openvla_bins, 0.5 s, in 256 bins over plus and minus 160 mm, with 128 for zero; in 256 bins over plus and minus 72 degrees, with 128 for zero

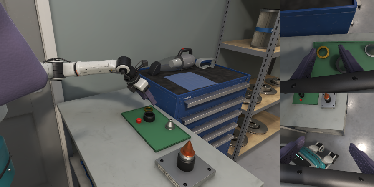R -81 -53 102, 9 64 76, 49 64 -60, 128. L 45 32 969, 44 58 68, 62 35 -70, 64. Base. Camera 533, 4 -90 -43

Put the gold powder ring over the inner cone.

128 128 128 128 128 128 255 125 124 143 129 125 127 127 128 128 128
